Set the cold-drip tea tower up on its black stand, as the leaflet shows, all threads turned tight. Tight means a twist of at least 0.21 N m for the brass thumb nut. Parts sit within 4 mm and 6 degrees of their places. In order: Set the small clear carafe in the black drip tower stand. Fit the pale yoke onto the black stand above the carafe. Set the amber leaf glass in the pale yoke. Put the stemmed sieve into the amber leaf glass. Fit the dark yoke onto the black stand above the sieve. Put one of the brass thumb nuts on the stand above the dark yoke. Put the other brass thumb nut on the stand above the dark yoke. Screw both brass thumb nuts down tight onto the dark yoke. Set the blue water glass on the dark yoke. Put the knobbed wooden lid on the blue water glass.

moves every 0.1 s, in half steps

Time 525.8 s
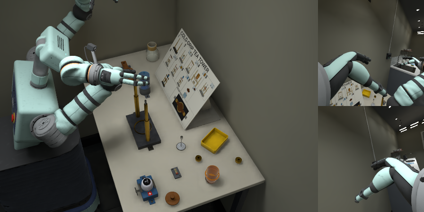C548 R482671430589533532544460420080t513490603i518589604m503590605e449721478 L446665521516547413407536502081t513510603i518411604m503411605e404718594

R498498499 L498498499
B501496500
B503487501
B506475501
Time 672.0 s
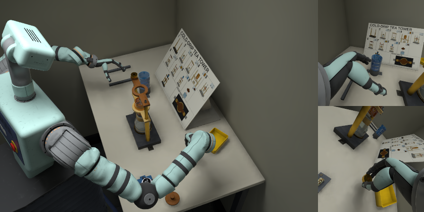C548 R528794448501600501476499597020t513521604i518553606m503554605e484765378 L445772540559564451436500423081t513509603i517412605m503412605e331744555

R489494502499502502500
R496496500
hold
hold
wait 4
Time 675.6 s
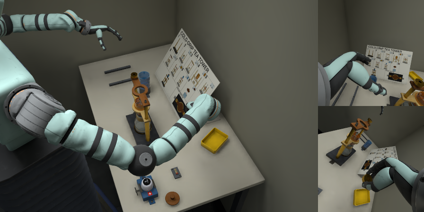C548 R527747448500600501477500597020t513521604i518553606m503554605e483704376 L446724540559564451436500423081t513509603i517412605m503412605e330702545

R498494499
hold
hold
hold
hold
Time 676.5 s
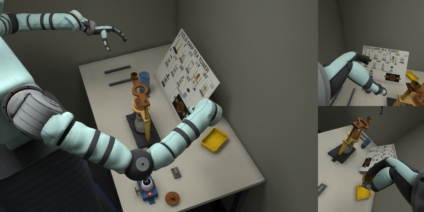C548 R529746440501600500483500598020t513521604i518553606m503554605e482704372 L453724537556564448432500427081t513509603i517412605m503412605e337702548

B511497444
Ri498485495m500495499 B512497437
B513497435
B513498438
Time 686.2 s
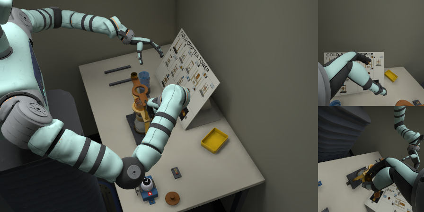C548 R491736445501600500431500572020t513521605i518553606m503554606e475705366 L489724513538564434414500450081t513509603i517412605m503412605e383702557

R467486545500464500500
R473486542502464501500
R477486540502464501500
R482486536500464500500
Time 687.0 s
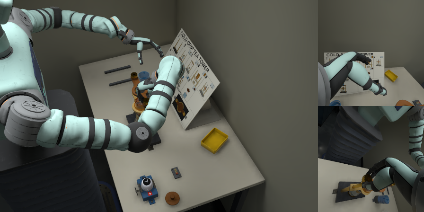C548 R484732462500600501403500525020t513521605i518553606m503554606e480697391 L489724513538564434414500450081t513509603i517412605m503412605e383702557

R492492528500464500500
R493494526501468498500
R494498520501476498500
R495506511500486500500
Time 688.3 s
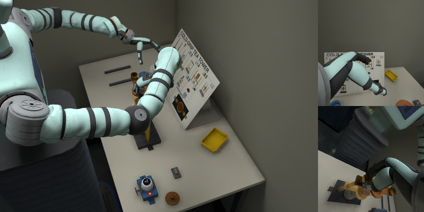C548 R483734469500600501400500502020t512521604i520553606m503554605e478693404 L489724513538564434414500450081t513509603i517412605m503412605e383702557

hold
R498498496
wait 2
R498496496
Rt504520494
hold
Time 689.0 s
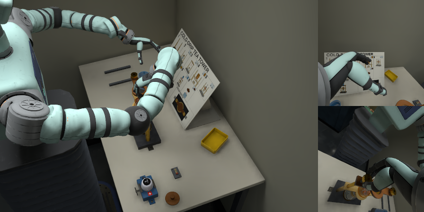C548 R483734468500600501400500502020t512521604i520553606m503554605e478693404 L489724513538564434414500450081t513509603i517412605m503412605e383702557

hold
hold
hold
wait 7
Rt504521494
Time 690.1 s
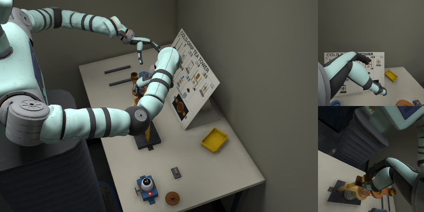C548 R483734468500600501400500502020t513521604i520553606m503554605e478693404 L489724513538564434414500450081t513509603i517412605m503412605e383702557

hold
hold
hold
hold
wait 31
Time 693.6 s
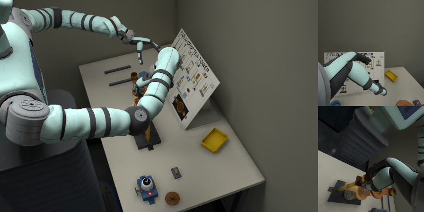C548 R483734468500600501400500502020t514521605i520553606m503554605e478693404 L489724513538564434414500450081t513509603i517412605m503412605e383702557

Ri497485495
hold
hold
hold
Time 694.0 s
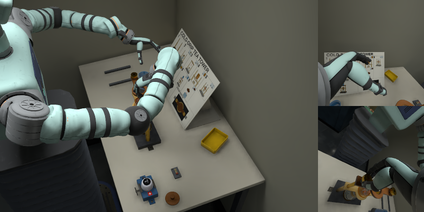C548 R483734468500600501400500502020t515521605i517554606m503554605e478693404 L489724513538564434414500450081t513509603i517412605m503412605e383702557

hold
hold
hold
Rt501521493i500484494
hold
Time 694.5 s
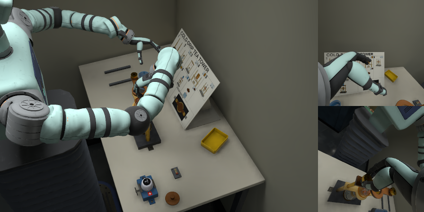C548 R483734468500600501400500502020t515521605i517554606m503554605e478693404 L489724513538564434414500450081t513509603i517412605m503412605e383702557

hold
Rt500521493
hold
hold
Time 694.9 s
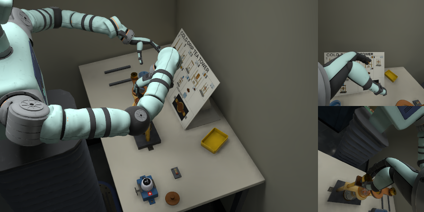C548 R483734468500600501400500502020t513521604i518553606m503554605e478693404 L489724513538564434414500450081t513509603i517412605m503412605e383702557

hold
hold
hold
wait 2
Rt504521494
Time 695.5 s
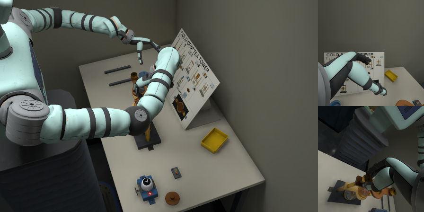C548 R483734468500600501400500502020t512521604i519553606m503554605e478693404 L489724513538564434414500450081t513509603i517412605m503412605e383702557

hold
hold
hold
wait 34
R498498496
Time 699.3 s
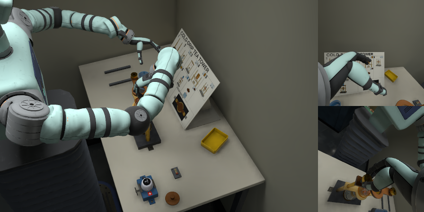C548 R483734468500600501400500502020t513521605i519553606m503554605e478693404 L489724513538564434414500450081t513509603i517412605m503412605e383702557

R498502496
R497504498499500502500
R497506498
R499508497
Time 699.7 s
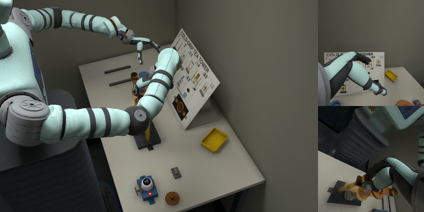C548 R482736468499600500400499502020t513521605i519553606m503554605e478694404 L489724513538564434414500450081t513509603i517412605m503412605e383702557

R499508497
R498508496
R498506496
R498496496m500496499
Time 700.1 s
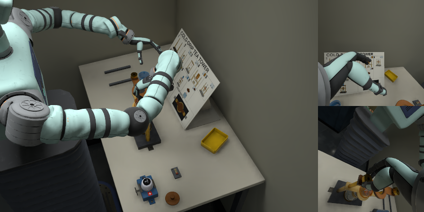C548 R483737468499600500400499502020t513520605i519553606m503553605e477695404 L489724513538564434414500450081t513509603i517412605m503412605e383702557

hold
R498498499
hold
hold
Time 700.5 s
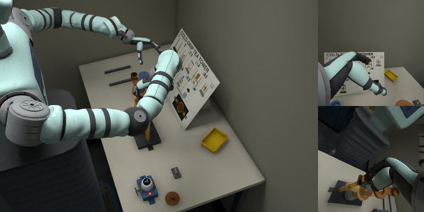C548 R483737468499600500400499502020t513520605i519553606m503553605e477695404 L489724513538564434414500450081t513509603i517412605m503412605e383702557

hold
hold
hold
hold
hold
hold
hold
hold
hold
hold
hold
hold
hold
hold
Rt501521493i498486495
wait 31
Rt500521493i500486495
hold
hold
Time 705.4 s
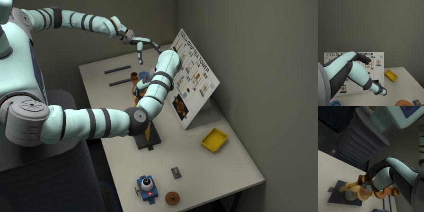C548 R483737468499600500400499502020t512521604i518553606m503553605e477695404 L489724513538564434414500450081t513509603i517412605m503412605e383702557

hold
hold
hold
hold
hold
hold
hold
hold
Rt502521494m501495498
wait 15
Rt503521493
hold
hold
hold
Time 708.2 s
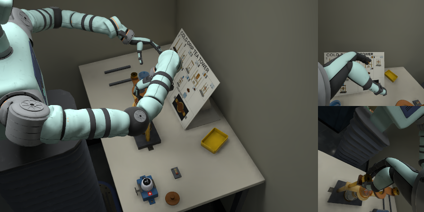C548 R483737468499600500400499502020t513520604i519553606m504553605e477695405 L489724513538564434414500450081t513509603i517412605m503412605e383702557

hold
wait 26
L489502491504498500500t500490501i500507501m500506500
L480508483511496502500t500484501i500513501m500511500
L472514470518496505500t500485501i500513500m500512500
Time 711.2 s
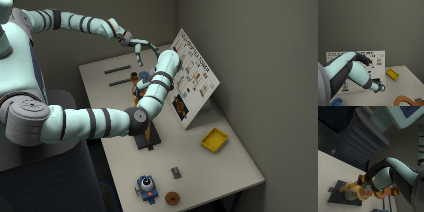C548 R483737468499600500400499502020t513520604i519553606m504553605e477695404 L486726511539568438414502448065t513498604i517422606m503420605e382704556

L469514459526494507500t500493500i500510499m500512500
L471512456531492508500t500496500i500503500m500505500
Rt503521494m500495498 L477508454531492510500i500502500m500505500
L481504455529492514500t500492500i500504500m500501500
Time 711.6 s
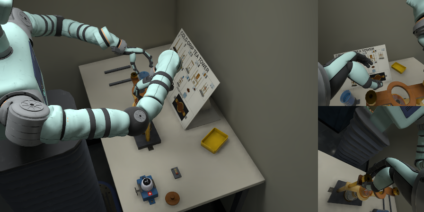C548 R483737468499600500400499502020t513520604i519553606m504553605e477695405 L481729502536583457417507444052t513492604i517428605m503428605e385710552

L484502459528492516500t500499500i500502500m500502500
L482502465529492518500
L481500474528492520500t500503500
L481498485527492522500
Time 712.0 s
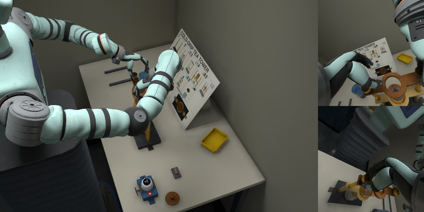C548 R483737468499600500400499502020t513520604i519553606m503553605e477695405 L478730496528592474420508441049t513491604i517430605m503429605e397712546

L481496497525492523500
L479492510523492524500
L479490522522494526500
L481488526518494523500
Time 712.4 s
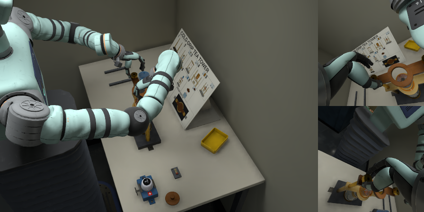C548 R483737468499600500400499502020t513520604i519553606m503553605e477695405 L472730500509599493422503438050t513492604i517430605m503429605e404712542

L484490525514494519500
L488492519510496514500
L491494511506498509500
hold
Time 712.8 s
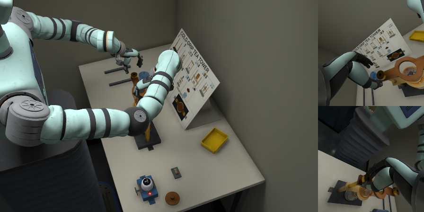C548 R483737468499600500400499502020t513520604i519553606m503553605e477695405 L470729503501600500423500436050t513492604i517430605m503429605e406710542

hold
hold
L498510499t500495500i500505500m500505500
L498524499501500503500
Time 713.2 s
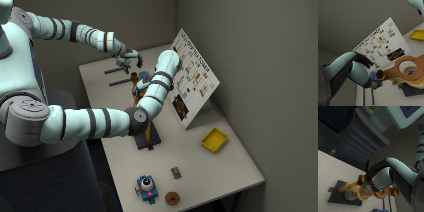C548 R483737468499600500400499502020t513520604i519553606m503553605e477695405 L470731504500600500423500436046t513490604i517432605m503431605e406710542

L497530498t500495500i500505500m500505500
L497530498t500496500i500505500m500505500
L498524499t500496500i500505500m500505500
L498512499t500496500i500505500m500505500
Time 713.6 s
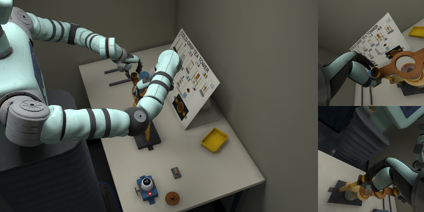C548 R483737468499600500400499502020t513520604i519553606m503553605e477695405 L470737504499600500423499436035t513485604i517438605m503437605e404713542

L497504498t500496500i500505500m500505500
Lt500496500i500505500m500505500
Lt500496500i500505500m500505500
Lt500496500i501500500m500505500
